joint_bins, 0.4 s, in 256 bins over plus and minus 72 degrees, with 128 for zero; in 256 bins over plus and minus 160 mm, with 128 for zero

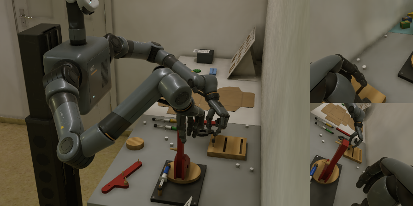R joints 31 54 2 109 92 -100 -31, 534 -272 302, 0 0 -100, 33 94 0, 30, tips 17 23 123, 26 70 125, 6 70 124, -13 40 67. L joints 38 67 -52 108 81 -39 19, 573 157 100, -17 -35 -92, -88 47 -1, 13, tips 17 -26 123, 25 -66 125, 6 -44 75, -13 -40 66. Torso joints 639. Base. Camera 721 -1365 907, -24 88 -41, 97 25 -1

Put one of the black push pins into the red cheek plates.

128 128 128 128 128 128 128 80 128 128 128 128 128 128 128 128 128 128 128 128 129 125 128 123 133 126 121 34 128 128 128 128 128 128 128 128 128 128 128 128 128 128 128 128
